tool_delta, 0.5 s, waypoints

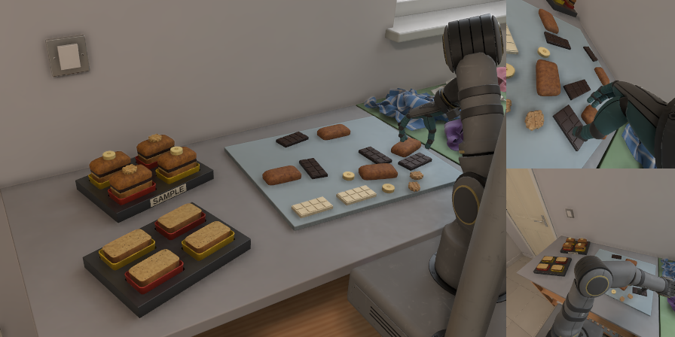R 409 614 1180, 0 100 -1, -77 0 63, 50, tips 12 8 105, 18 71 105, 3 71 106. Base. Camera 693, 0 51 86, 100 -1 0

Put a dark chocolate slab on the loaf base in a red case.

R487496523500500500501t500500500i500501500m500500500 B500500500
